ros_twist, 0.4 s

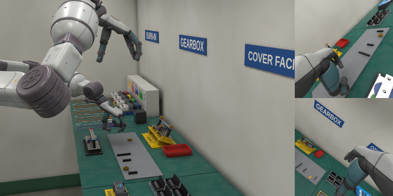R 630 -289 538, 0 0 -100, 100 0 0, 119, tips 21 -14 152, 30 130 154, 6 130 155. L 722 193 82, -1 -4 -100, -84 54 -1, 20, tips 24 -30 133, 25 -86 136, 8 -54 92. Base. Camera 266 -1655 691, 32 92 -22, 94 -34 -2

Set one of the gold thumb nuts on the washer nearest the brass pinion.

right_twist: {linear: {x: 0.000, y: 0.000, z: 0.000}, angular: {x: 0.00, y: 0.00, z: 0.00}}
right_gripper: {position: 0.119}
right_thumb: {thumb_x: 0.000, thumb_y: 0.000, thumb_z: 0.000}
right_index: {index_x: 0.000, index_y: 0.000, index_z: 0.000}
right_middle: {middle_x: 0.000, middle_y: 0.000, middle_z: 0.000}
left_twist: {linear: {x: 0.170, y: 0.075, z: -0.052}, angular: {x: -0.01, y: -0.03, z: -0.03}}
left_gripper: {position: 0.020}
left_thumb: {thumb_x: 0.000, thumb_y: 0.000, thumb_z: 0.000}
left_index: {index_x: 0.000, index_y: 0.000, index_z: 0.000}
left_middle: {middle_x: 0.000, middle_y: 0.000, middle_z: 0.000}
cmd_vel: {linear: {x: 0.000, y: 0.000}, angular: {z: 0.000}}
